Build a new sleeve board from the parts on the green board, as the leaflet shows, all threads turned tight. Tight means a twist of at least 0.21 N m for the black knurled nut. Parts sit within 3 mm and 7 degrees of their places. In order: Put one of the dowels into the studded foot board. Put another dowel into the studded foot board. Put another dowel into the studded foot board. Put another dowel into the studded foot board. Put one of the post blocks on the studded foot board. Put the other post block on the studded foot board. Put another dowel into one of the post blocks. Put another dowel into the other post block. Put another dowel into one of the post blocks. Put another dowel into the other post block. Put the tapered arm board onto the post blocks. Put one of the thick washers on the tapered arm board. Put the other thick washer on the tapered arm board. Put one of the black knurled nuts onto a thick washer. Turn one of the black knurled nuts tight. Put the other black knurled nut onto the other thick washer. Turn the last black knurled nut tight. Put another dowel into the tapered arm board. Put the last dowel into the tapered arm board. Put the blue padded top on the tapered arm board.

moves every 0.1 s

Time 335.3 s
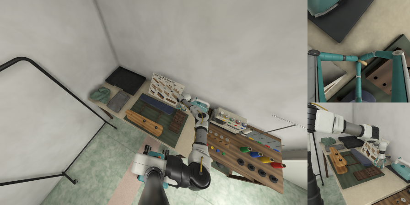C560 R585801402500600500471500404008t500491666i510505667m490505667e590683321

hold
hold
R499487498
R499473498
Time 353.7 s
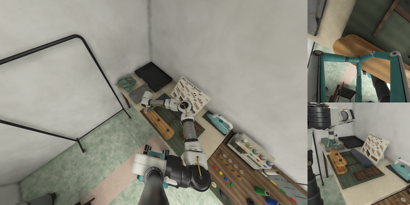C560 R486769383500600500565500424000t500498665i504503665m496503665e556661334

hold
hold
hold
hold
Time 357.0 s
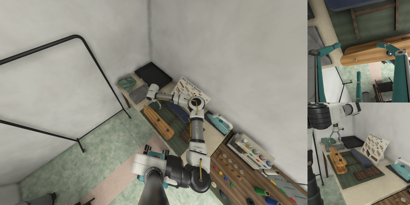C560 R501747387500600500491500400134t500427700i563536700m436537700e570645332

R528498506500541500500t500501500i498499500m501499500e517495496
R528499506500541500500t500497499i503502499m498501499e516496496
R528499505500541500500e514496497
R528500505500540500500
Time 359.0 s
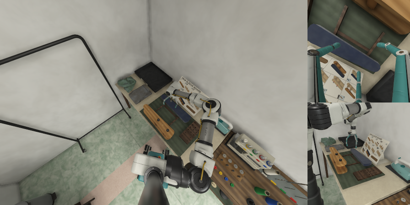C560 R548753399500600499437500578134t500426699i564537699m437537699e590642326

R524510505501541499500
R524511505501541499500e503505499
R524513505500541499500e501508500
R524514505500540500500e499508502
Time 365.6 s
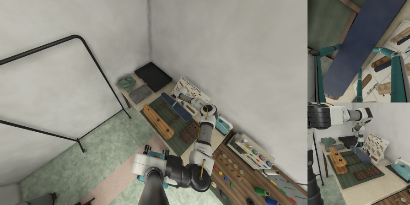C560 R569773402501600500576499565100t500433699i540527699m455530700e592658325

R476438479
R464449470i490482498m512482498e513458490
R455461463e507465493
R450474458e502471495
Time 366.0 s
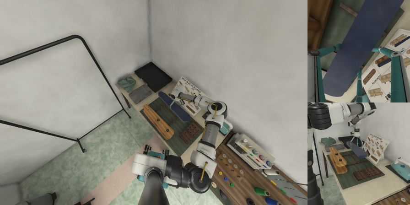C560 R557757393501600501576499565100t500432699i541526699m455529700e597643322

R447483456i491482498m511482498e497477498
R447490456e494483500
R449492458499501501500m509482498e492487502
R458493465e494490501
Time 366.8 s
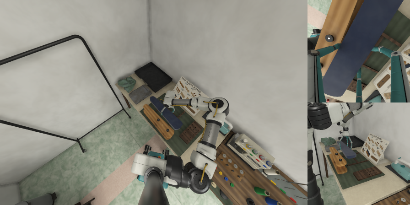C560 R534753373500600500576500565101t500431699i541525699m455528700e594633322

hold
hold
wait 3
R492497494
R485497488
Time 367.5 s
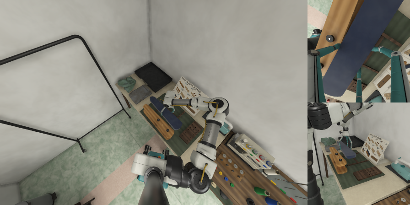C560 R533753373500600500576500565101t500431699i541525699m455528700e594633322

R476498480
R470499475
R467500472
R466501471499499500500e483498507
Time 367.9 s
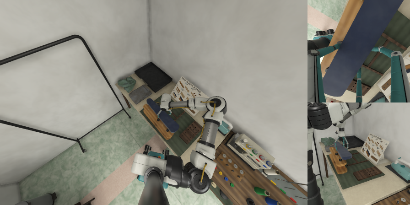C560 R524753365500600500576500565101t500431699i541525699m455528700e591632323

R468504473
R472506476
R479509482
R487510488
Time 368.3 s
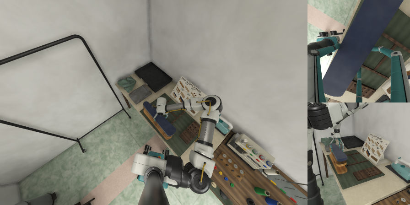C560 R516756357500600499576500565101t500431699i541525699m455528700e585632326

R493509494m507482498
R497506498
R498504499
R499503499
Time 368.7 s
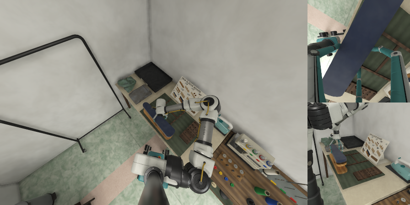C560 R515759357500600499576501565101t500431699i541525699m454528699e584634327

R499503499
R499503499
hold
hold
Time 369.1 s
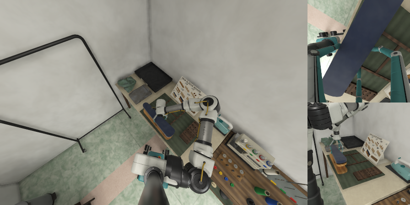C560 R515760357500600499576501565101t500431699i541525699m454528699e584635327

hold
hold
R499501499
R499504499
R499507499
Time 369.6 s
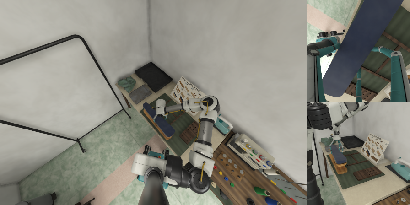C560 R515761357500600499576501565101t500431699i541525699m454528699e584636327

R499507499
hold
hold
hold
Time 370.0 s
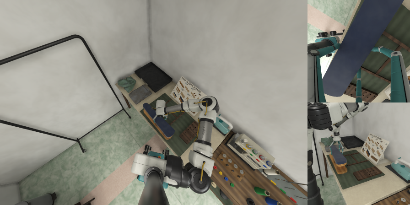C560 R515763357500600499576500565101t500430699i541524699m454528699e584637328

R499499499t500521500i494486498m509489499
R499499499500500499500t500509501i498494500m503494500
Rt500499500i501500500m499500500
Rt500499500i501501500m498500500
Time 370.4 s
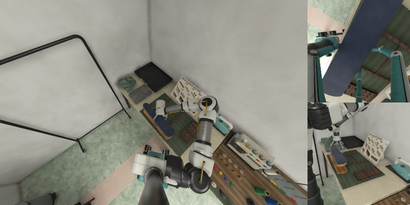C560 R515763357501600499576500565103t500429699i541525699m454528699e583637328

Rt500499500i502501500m498501500
R499497499t500499500i502501500m498501500
R499489499t500497500i505502500m495502500e502492498
R499479499t500491501i514507500m485507500e503485496
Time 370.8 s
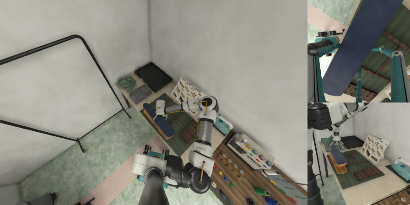C560 R515762357501600499576500565108t500427699i544527699m451530699e583637328

R500465498t500487501i522512500m482509500e508477492
R502455496t500485501i523513500m482509500e510472489
R509449491500500500500t500486500i520511500m485508500e519468483
R517449486t500490500i517509500m485508500e526466478
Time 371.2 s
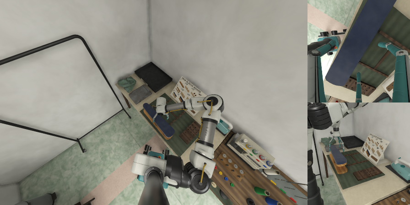C560 R516749356501600499576500565157t500408700i570541700m430541700e587627324

R524453480i514507500m487507500e531468474
R527458478t500499500i508504500
R523465480m497502500
R517472484
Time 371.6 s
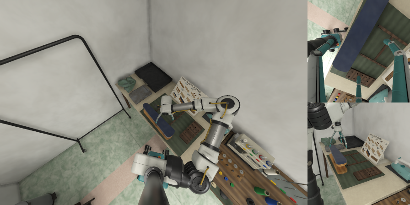C560 R525735350500600500576500565175t500404700i584548700m417548700e597617316

R509482490
R504491495
hold
hold
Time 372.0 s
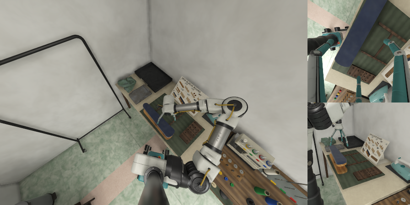C560 R527730347500600499576500565175t500404699i584548700m416548700e600615313

hold
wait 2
R498500500
hold
hold
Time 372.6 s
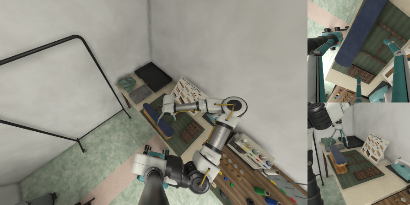C560 R527731348501600499576500565175t500404699i584548700m416548700e600615313

hold
hold
hold
hold
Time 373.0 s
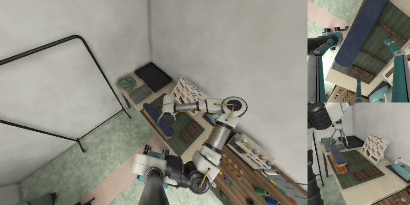C560 R527731348501600499576500565175t500404699i584548700m416548700e600615313

hold
hold
hold
hold
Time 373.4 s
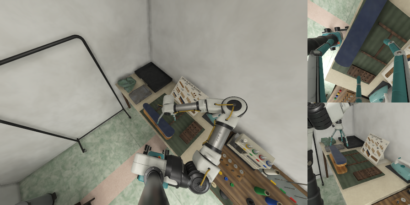C560 R527731348501600499576500565175t500404699i584548700m416548700e600615313

done
